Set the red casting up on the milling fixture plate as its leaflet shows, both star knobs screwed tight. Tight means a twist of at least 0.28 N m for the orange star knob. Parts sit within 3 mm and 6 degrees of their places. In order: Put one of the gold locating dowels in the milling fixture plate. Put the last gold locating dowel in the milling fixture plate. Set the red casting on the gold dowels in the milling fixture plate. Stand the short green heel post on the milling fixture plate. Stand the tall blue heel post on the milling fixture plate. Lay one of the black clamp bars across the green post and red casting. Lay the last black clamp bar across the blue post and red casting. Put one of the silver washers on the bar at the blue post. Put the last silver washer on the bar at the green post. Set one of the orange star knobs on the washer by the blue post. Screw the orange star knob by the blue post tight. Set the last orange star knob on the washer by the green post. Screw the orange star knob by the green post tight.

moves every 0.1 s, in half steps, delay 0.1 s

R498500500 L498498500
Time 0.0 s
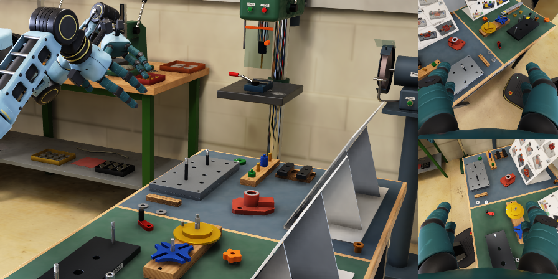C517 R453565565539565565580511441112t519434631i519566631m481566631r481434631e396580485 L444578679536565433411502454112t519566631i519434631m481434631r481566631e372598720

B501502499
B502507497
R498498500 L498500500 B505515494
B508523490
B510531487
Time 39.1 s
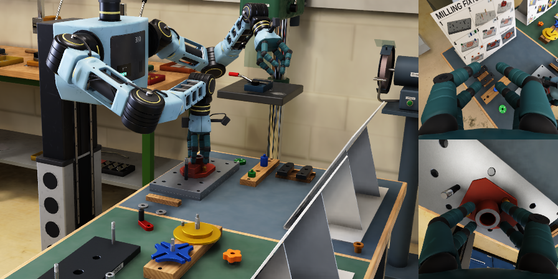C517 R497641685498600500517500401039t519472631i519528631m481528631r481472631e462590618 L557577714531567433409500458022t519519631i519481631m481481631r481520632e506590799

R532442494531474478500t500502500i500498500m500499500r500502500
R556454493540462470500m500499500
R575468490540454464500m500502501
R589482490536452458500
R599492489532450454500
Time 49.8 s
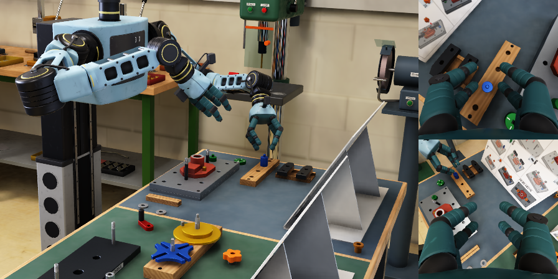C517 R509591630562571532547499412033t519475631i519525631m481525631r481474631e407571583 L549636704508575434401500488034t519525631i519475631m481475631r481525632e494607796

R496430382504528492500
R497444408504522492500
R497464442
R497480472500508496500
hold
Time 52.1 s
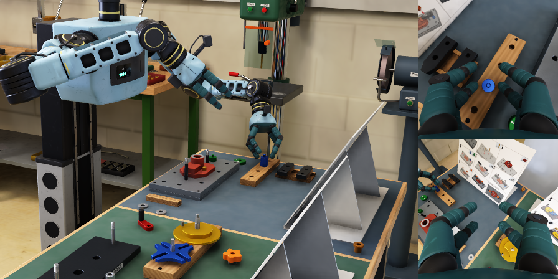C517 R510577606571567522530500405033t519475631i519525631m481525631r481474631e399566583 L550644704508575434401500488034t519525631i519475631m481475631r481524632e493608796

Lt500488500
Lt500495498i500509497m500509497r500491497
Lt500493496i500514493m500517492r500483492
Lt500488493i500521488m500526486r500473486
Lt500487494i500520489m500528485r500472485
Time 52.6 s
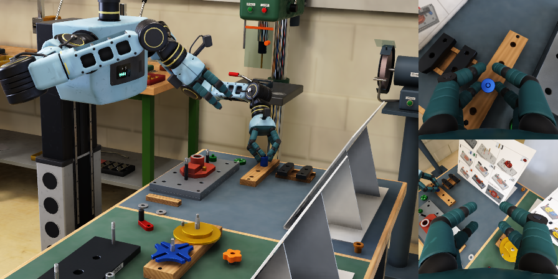C517 R509577606571567522530500405033t519475631i519525631m481525631r481474631e399566583 L550646704508575434401500488004t519512629i519492628m481483631r481517631e492609796

Lt500492496i500513493
Li500510494
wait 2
L500492502
L498484502e500502496
L498474502
L498470500
L498464500
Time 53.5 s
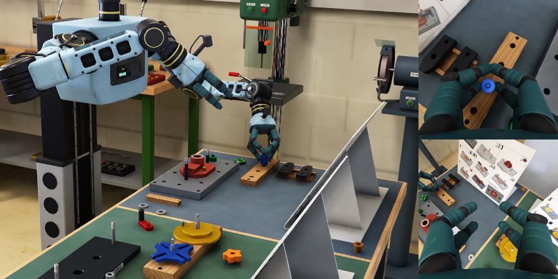C517 R510577606571567522530500405033t519475631i519525631m481525631r481474631e399566583 L550644704508575434401500488000t519508627i519497625m481483631r481517631e492609796

L498458500
L494446492500504498500
L489434475500508494500
L473432439498514492500
L459440404499516490500
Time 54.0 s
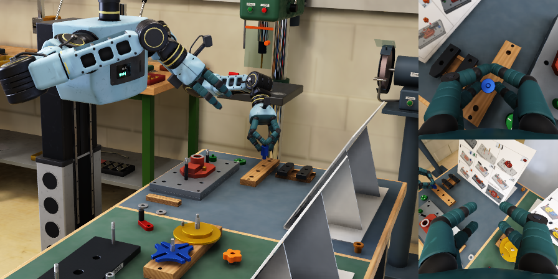C517 R510577606571567522530500405033t519475631i519525631m481525631r481474631e399566583 L549635703508575434401501489000t519508627i519497625m481483631r481517631e494607796

L446456373497520490500e536524414
L439472361496522492500e533528398
L427486358496524496500e528528391
L417492364498524498500e521522395
L398496379498526502500e511520404
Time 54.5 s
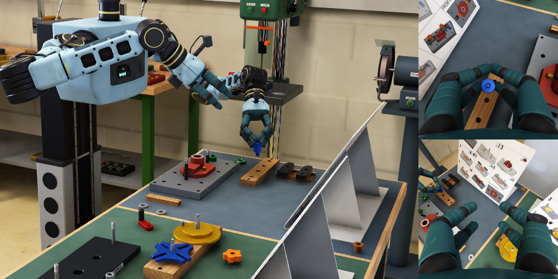C517 R510577606571567522530500404033t519475631i519525631m481525631r481474631e399566583 L540627680504573432400507502000t519508627i519497625m481483631r481517631e501610780

R498498504 L381496396498528504500e502518416
L364498419500528506500e491518435
L353500440500528508500e485520449
L346502460501528510500e480520463
L343510476503530510500e476522469
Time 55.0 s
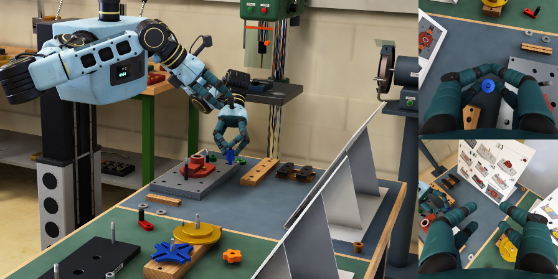C517 R509577606571567522530500405033t519475631i519525631m481525631r481474631e399566583 L517627659490573433402505520000t519508627i519497625m481483631r481517631e502614764

L347526484504530506500e471524477
L358544487504528504500e465526482
L392562493502522502500
L432566497502518500500
L468552502
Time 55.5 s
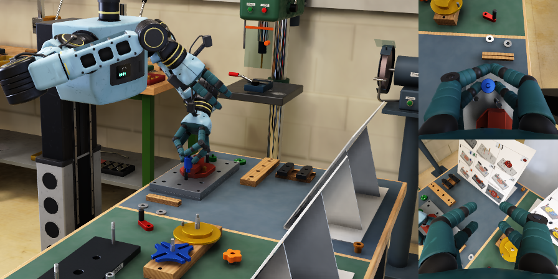C517 R509577606571567522530500405033t519475631i519525631m481525631r481474631e399566583 L488633654475574438407500538000t519508627i519497625m481483631r481517631e496619760

hold
L496510504
hold
hold
hold
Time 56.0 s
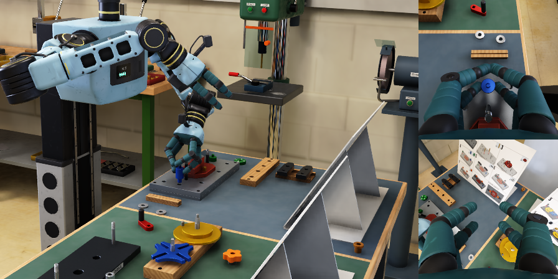C517 R509577606571567522530500405033t519475631i519525631m481525631r481474631e399566583 L484639654472575440409500542000t519508627i519497625m481483631r481517631e494620761

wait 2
L500504502
L498510502
L498516502
L498520502
L500520502
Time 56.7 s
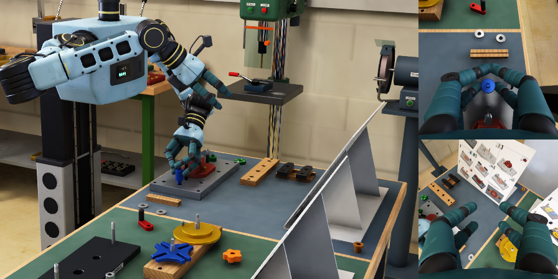C517 R509577606571567522530500405033t519475631i519525631m481525631r481474631e399566583 L484641654472575440409500542000t519508627i519497625m481483631r481517631e494620761

L500520502
L500514502
hold
hold
hold
